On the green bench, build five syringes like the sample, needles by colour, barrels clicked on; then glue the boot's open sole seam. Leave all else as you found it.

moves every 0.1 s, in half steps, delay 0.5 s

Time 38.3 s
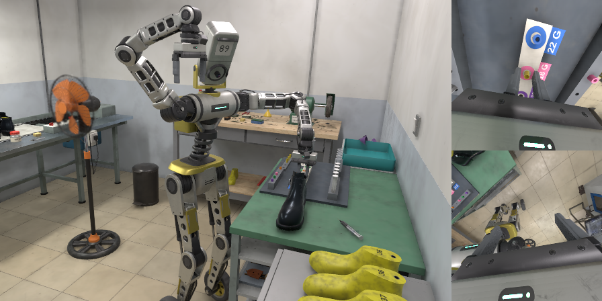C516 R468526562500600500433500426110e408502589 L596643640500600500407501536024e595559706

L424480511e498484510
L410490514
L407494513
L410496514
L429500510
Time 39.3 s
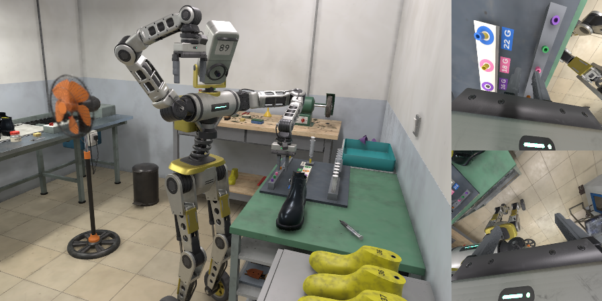C516 R468526562500600500433500426110e408501589 L569635644501600500407501536024e594556708

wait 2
L500516500
L500530500
L500522500
hold
L500500500
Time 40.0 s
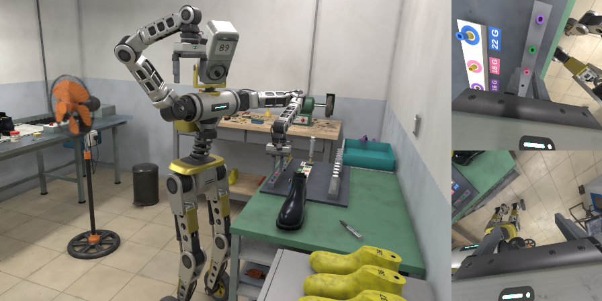C516 R468526562500600500433500426110e408501589 L565636644501600500407501536024e595557706

L500500500500500500485
hold
hold
hold
L500498500500500500497
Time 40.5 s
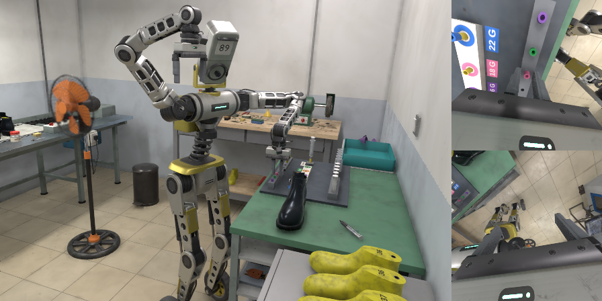C516 R468526562500600500433500426110e408501589 L565640644501600500407501536024e595559705

L500490500
L500478500
L500458500e498472510
L507444499
L543452494
L581472489
L604488484
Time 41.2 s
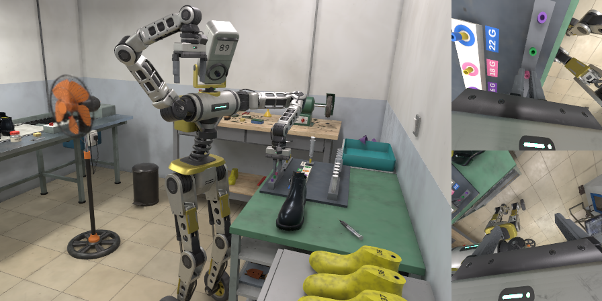C516 R468526562500600500433500426110e408501589 L565640644500600500407500535011e595558705

L607498485
L593508487
L573514488
L540514494
L513510496
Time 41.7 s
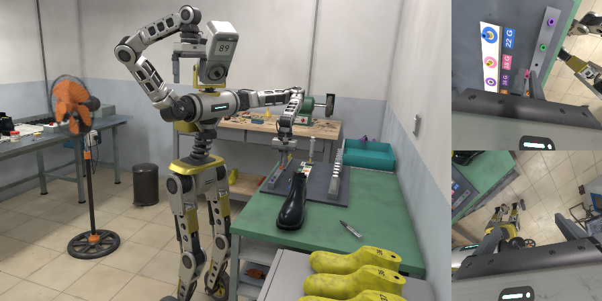C516 R468526562500600500433500426110e408502589 L574629643500600500406501535011e594553710

L501504499
hold
hold
hold
hold
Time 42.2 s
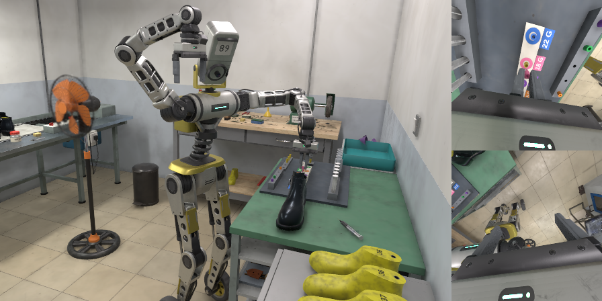C516 R468526562500600500433500426110e408502589 L596630640500600500406500535011e594555709

L500510500
L500520500
L500530500e502504490
L500534500
L500530500
L499524501
hold
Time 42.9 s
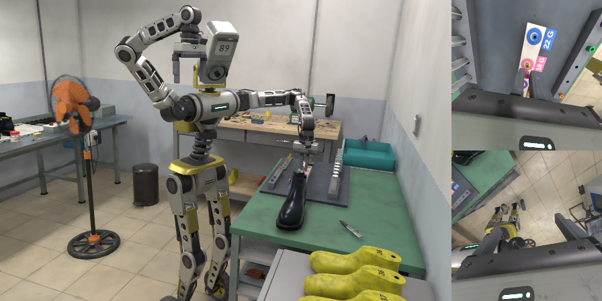C516 R468526562500600500433500426110e408502589 L596632640501600500407501535011e594555709

L500504500
hold
hold
hold
L500500500500500500513
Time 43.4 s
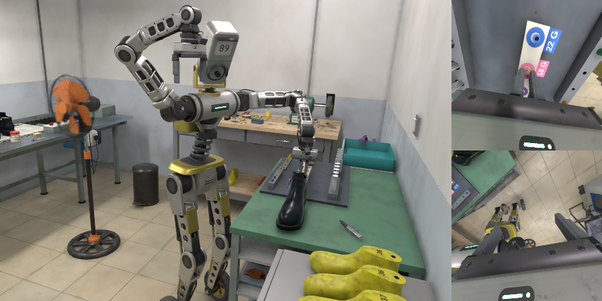C516 R468526562500600500433500426110e408501589 L596639640500600500406500535011e594557707

hold
hold
hold
L500490500
L500472500
L499466520
